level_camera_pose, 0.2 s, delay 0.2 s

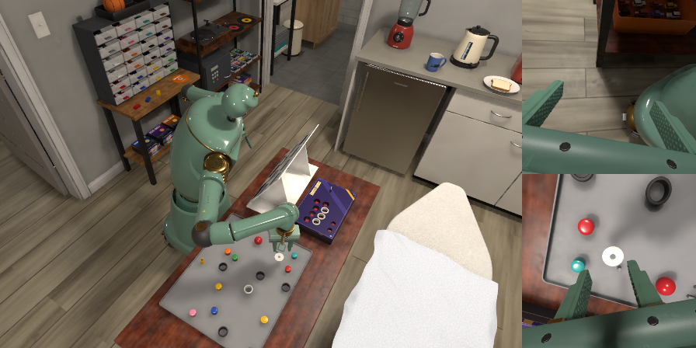R 114 1122 715, 0 100 0, -100 0 -6, 46. L -69 1372 1570, 45 77 -45, -71 0 -70, 110. Base. Camera 1930, 2 71 71, 100 -3 0
R529781429500600500400500494046 L483843643545577455429500430110 B500500500

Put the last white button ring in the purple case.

R512783411500600500400500494046
